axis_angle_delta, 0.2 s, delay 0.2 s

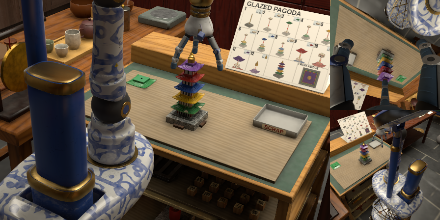R 350 -121 1144, 0 0 -100, 0 100 0, 142, tips 0 -82 147, 71 41 147, -71 41 147. Base. Camera -940 -724 1777, 76 42 -50, 50 -86 4

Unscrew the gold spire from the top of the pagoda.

position: 0.1 0.1 0.1; rotation: 0.00 -0.01 -1.00 2.5
base: 0.4 -0.1 0.1
